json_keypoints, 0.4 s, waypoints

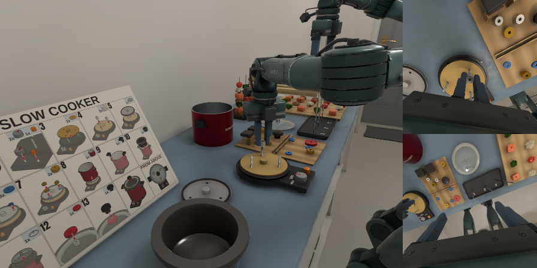R 416 27 286, 0 0 -100, 0 -100 0, 110. L 437 342 82, -1 0 -100, -57 -82 0, 16. Base. Camera 73 949 399, 66 -64 -38, -71 -70 -4
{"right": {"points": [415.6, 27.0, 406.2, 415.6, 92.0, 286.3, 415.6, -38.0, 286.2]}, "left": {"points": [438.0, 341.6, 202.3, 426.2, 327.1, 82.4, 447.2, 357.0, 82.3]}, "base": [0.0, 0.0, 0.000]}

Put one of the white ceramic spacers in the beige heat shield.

{"left": {"points": [438.1, 341.7, 172.0, 431.1, 333.8, 52.0, 442.8, 350.4, 51.9]}, "base": [-0.2, 0.1, 0.000]}
